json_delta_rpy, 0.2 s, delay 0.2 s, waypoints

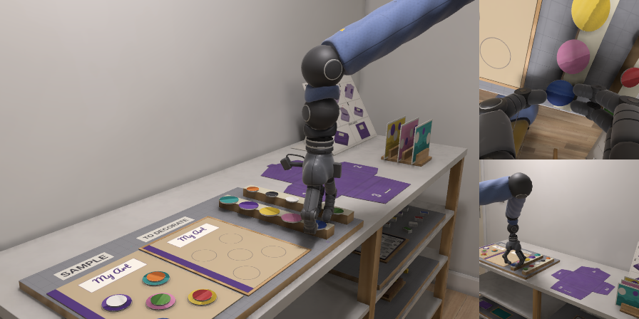R 404 -695 46, -1 -1 -100, -36 -93 2, 40, tips 0 -32 159, 15 32 160, -15 30 160. Base. Camera 544 316 495, 4 -96 -28, -100 -4 0

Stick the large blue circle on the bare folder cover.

{"arm": {"position": {"x": 11.9, "y": 14.8, "z": 16.6}, "rotation": {"roll": -0.2, "pitch": -0.7, "yaw": 0.0}, "grip": 0.17, "thumb": {"thumb_x": 0.0, "thumb_y": 5.0, "thumb_z": -2.0}, "index": {"index_x": 0.0, "index_y": -4.1, "index_z": -1.6}, "middle": {"middle_x": 0.0, "middle_y": -4.2, "middle_z": -1.5}}, "base": {"forward": 0.4, "left": 0.6, "turn_left": 0.1}}
